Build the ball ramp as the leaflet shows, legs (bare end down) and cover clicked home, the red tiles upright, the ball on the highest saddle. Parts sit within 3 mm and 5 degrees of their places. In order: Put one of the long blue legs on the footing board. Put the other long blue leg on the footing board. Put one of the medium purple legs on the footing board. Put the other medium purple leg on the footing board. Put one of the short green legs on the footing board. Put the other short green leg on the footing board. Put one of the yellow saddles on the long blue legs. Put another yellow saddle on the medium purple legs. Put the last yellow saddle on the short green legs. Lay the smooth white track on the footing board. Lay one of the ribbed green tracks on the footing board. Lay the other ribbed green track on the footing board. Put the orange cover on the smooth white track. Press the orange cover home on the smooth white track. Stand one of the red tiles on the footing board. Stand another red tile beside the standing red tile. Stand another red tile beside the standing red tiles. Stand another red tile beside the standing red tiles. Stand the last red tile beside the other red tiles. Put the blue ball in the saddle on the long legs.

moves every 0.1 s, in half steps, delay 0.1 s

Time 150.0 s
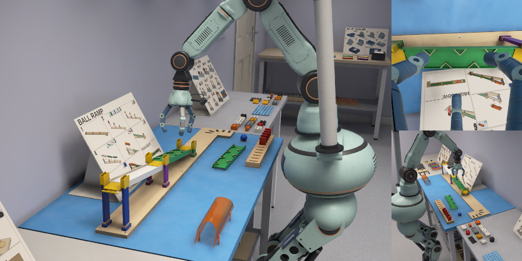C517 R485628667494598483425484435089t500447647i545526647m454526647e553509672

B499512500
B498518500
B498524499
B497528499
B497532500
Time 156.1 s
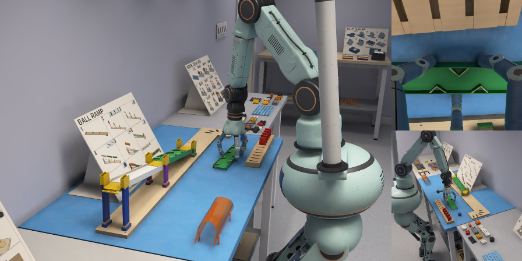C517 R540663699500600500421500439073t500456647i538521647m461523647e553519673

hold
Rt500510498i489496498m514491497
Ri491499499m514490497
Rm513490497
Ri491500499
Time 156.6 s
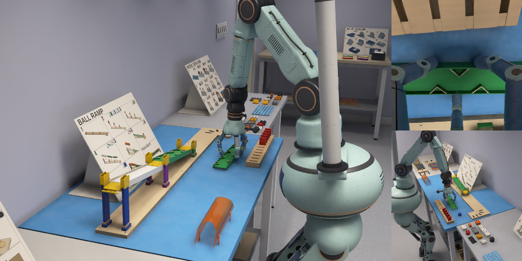C517 R540663699500600500421500439066t500460646i534518646m462523646e553519673

hold
R500496500
R496480505
R488460515499500502500
R472446534496498505500i491496498m514492498
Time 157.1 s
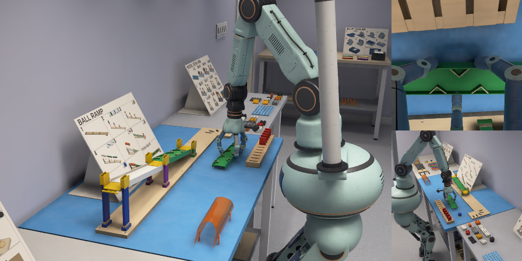C517 R540660699500600500421500439066t500460646i534518646m461523646e554518672

R455442556495498507500
R446444569495498509500
R442446574494496510500
R438458579495496513500t500505499i491500498m513492497
R436474583495496513500i492500499
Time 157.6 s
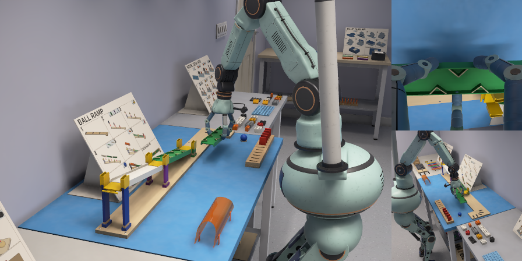C517 R526645716492600495423491437065t500461646i534516646m461523647e558514671

R437490581493496512500t500504500i492501499m512492498
R441498576496498511500
R455502556496498509500
R469502535497500507500i493501499m512493498
R483500521500500504500t500504499i494502499
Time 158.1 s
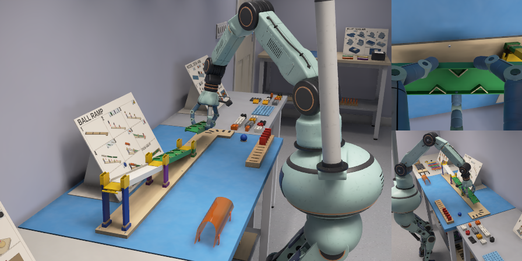C517 R511643734483598490426481436065t500461646i533517646m460522647e555525682

R491500512501500503500t500503499m511494498
R496500505501500503500i495502499
Rm510494498
Rt500504499i493501499m512493498
Ri492501499m513493498
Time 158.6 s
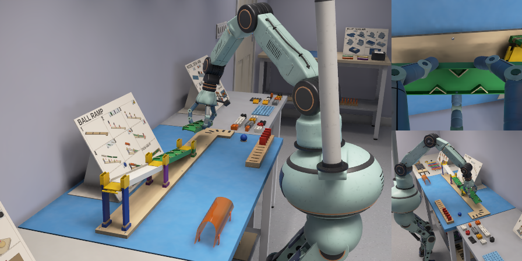C517 R509643736481598490426479436066t500461646i533518646m460523647e554528684

Rt500505499i491500499m514492497
R504500501
R505502504502500501500
R505504504t500504499i492501498m513493497
R501510503i493502499m513493498
R499516502
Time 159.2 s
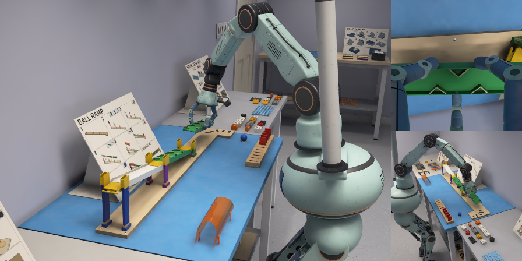C517 R510643737481598491426480436065t500461646i533518646m460523647e554527684

R500520500
R500522500
R500524500
R500524500503500499500
R501522498505500498500
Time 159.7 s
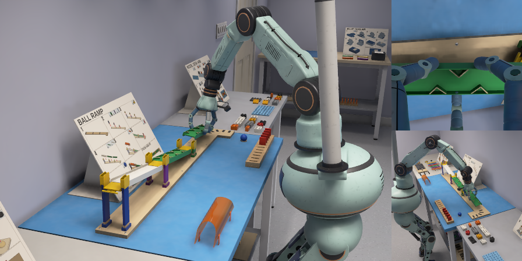C517 R510649737481598491426480436065t500462646i533518646m460523647e553531686

R500520496507500498500
R500518496507500498500
R501516498505500498500
R500512500504500500500
R497508501
